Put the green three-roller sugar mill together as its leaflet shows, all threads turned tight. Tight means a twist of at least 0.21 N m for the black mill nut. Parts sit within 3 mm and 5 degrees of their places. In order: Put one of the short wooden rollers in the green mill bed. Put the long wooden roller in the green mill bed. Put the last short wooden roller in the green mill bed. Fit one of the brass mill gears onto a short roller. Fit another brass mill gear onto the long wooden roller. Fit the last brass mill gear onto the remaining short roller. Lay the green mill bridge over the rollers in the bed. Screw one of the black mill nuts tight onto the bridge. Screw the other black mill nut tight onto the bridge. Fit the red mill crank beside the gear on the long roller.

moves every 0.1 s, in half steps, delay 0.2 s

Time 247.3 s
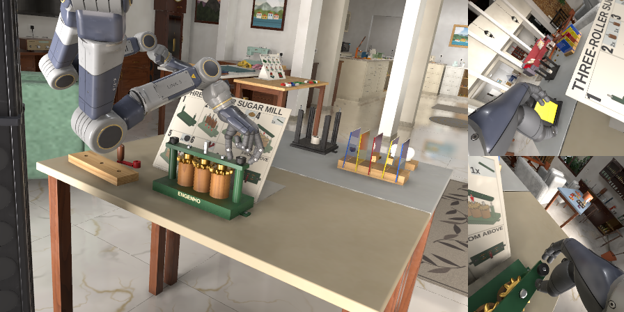C517 R512579507500600500597500474042t515518625i523575625m506575625r490541565l478539559e431556464 L462559631519594528408527473050t515486625i524421625m506421625r490459566l479461560e366543572

R500498498
hold
hold
R498484490t500499500i501501500m500501500 L475500481502504502500t500501500i500498501m500499500
R501466480t500496500i501504500m500504500 L448502466502510504500t500504500i500496501m500496500
R506460452500500498500 L434506461504520506500
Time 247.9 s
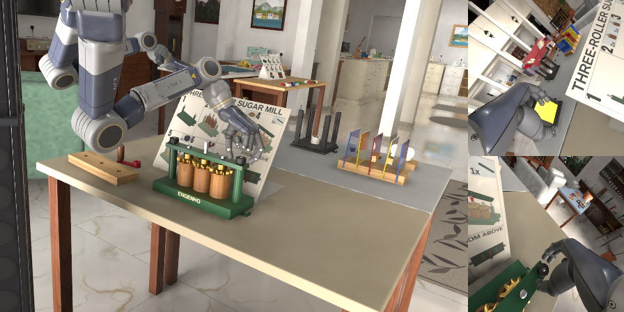C517 R512578507500600500597500474042t515518625i523575625m506575625r490540566l478539560e431556464 L461559631519594529407527473051t515486625i524421625m506421625r490459566l479461560e366543572

R513460425500500494500 L432514463508530510500i500498500
R520460407499502488500 L436524461507534512500
R526460403499506486500 L446532455507534514500e468490462
R536460406501506484500 L456534448507534514500
R546462412501506482500 L467536440505534512500
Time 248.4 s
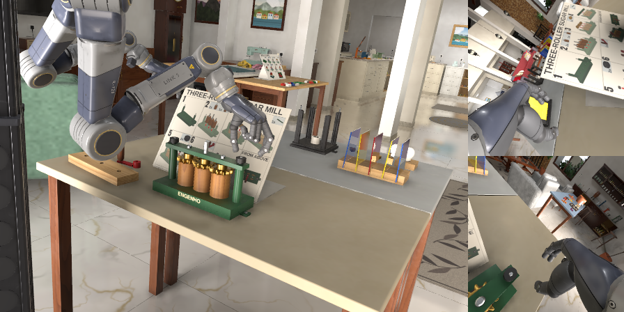C517 R516567489507600500596493473050t515514625i524579625m506579625r490540566l478539560e433558458 L444563620518594530402519498058t515490625i524417626m506417625r490459566l479461560e354542560

R554464414501506482500e506502496 L475538435505534512500
R558468415501506482500 L481536431506534510500
R554478410501506482500 L483538433504534508500
R546488404501506482500 L485542435504534510500
R541498400501506484500 L487544439499534512500
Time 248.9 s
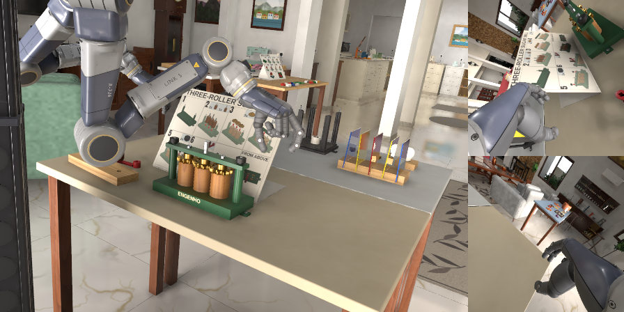C517 R530558468521598500593480468050t515514625i524579625m506579625r490540566l478539560e435560453 L437573605517594530404509528058t515490625i524417626m506417625r490459566l479461560e348540550

R537504402501506486500 L489544443493532514500
R530506417500504490500 L490544451489530516500
R523506439 L490544459485530515500
R511504468500502498500 L488546465483528515500
L489546467483528517500
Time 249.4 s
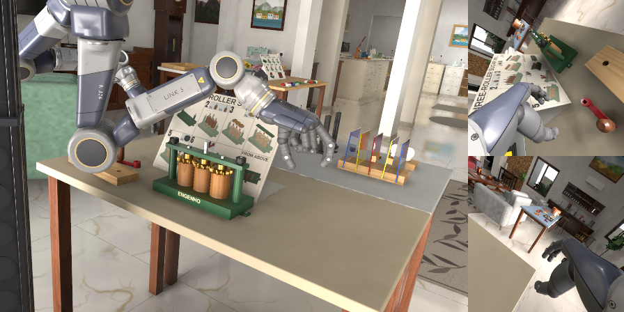C517 R541558442533594500588469463050t515514625i524579625m506579625r490540566l478539560e436561445 L433585589515596523417499556058t515490625i524417626m506417625r490459566l479461560e345537550

L489550467483528517500
L487552469483526515500
L485552473487518511500
L487546479492510506500
L493526488496504502500
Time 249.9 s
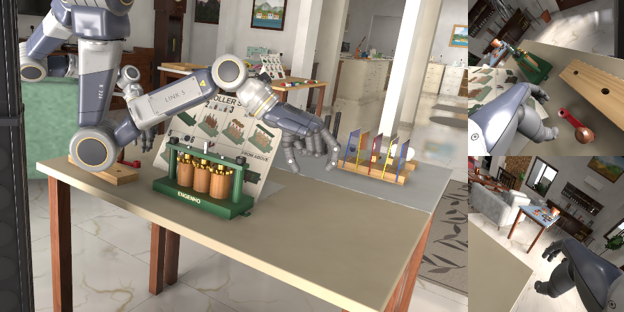C517 R543558438534594499587468463050t515514625i524579625m506579625r490540566l478539560e436560447 L430601578502600503437499578058t515490625i524417626m506417625r490459566l479461560e350538561

hold
hold
L498498500
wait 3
L498498500
hold
hold
L498500498
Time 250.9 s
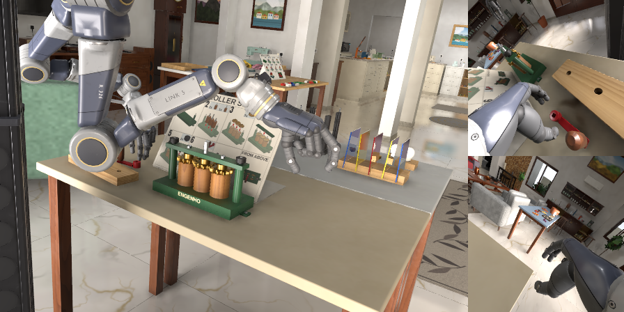C517 R543558438534594499587468463050t515514625i524579625m506579625r490540566l478539560e436560447 L428606576500600500439500580058t515490625i524417626m506417625r490459566l479461560e351539562

hold
L498508498t500491500i500508500m500508500
L498522498t500488500i500512500m500512500
L500532498t500488500i500512500m500512500
L500532498t500489500i500513500m500512500
L498522498t500490500i500513500m500512500
L498510498t500489500i500507500m500510500
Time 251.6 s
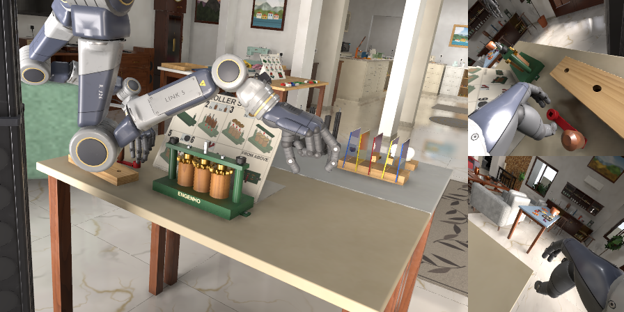C517 R543558438534594499587468463050t515514625i524579625m506579625r490540566l478539560e436560447 L428609576500600500439500580041t515481625i524426626m506426625r490459566l479461560e353540561

Lt500495500i500506500m500505500
Lt500494499i500502499m500499499
Lt500492497i499505498m500505498
Lt501480494i498510497m499510496r500500497l500500498
L498502500500500500500t503471489i497515495m499516494
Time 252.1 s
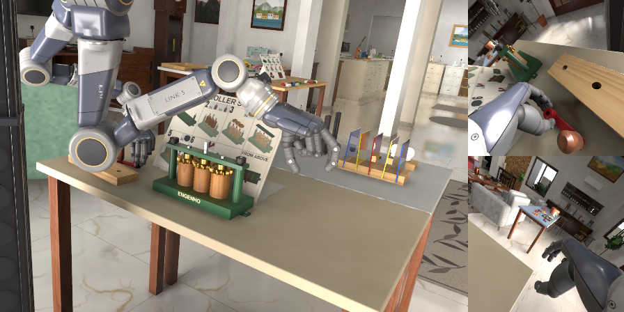C517 R543558438534594499587468463050t515514625i524579625m506579625r490540566l478539560e436560446 L428613576500600500439500580020t515472625i524438626m507436626r490459566l479461560e353541561

Lt503468487i497516494m499517492l501500497
Lr500500497l501500497
Lm499516493
Lr500500497l500500498
Lt503470488r500500497l500500498
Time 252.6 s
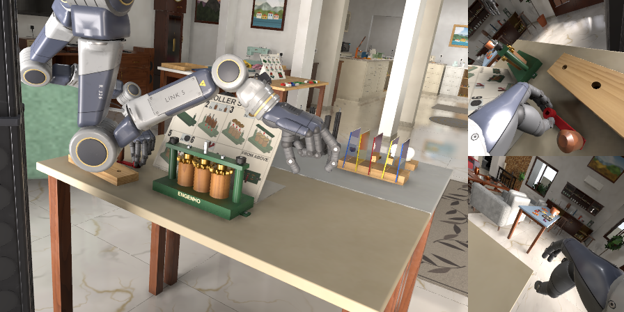C517 R543558438534594499587468463050t515514625i524579625m506579625r490540566l478539560e436561447 L428613576500600500439500580016t515470624i524440625m506438625r490459563l479461557e353541561

Lt503472489i497514495l500500498
Lm500515494r500499497l500499498
Lt503474490i498513495m500514494l500499498
Lr499499498
Lt503475491i498513495m499513494r499499498l500499499
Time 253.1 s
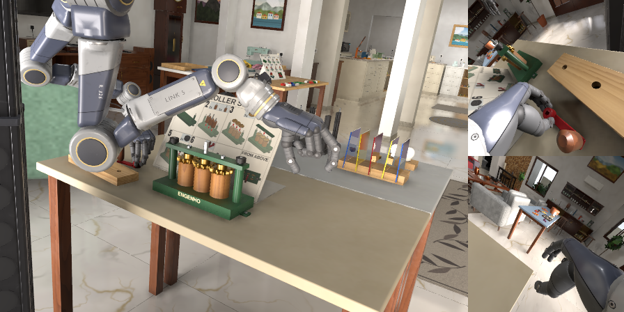C517 R543558438534594499587468463050t515514625i524579625m506579625r490540566l478539560e436560447 L428613576500600500439500580016t515470624i523440626m506438625r491459559l479460553e353541561

Lt502476491l500499499
Li497512496r500499499
L500488496t502477492i497511496r500499499e496492506
L505466488500498500500t502476491i497512495
L515442479500490500500t503475490
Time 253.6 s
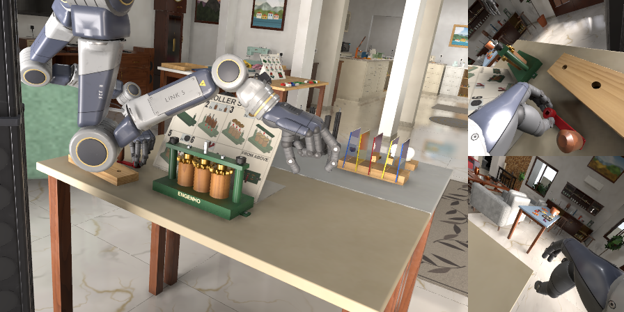C517 R543558438534594499587468463050t515514625i524579625m506579625r490540566l478539560e436560447 L428613576500600500439500580016t515470624i524440625m506438625r490458556l478459551e353541561

L525426469500480500500t503473490i498513495
L534422468500472500500t503471489i498514495m500514494
L540428468500466500500t503469488m500515494
L545436470500464500500
L549440472500464500500t503470488m500514494
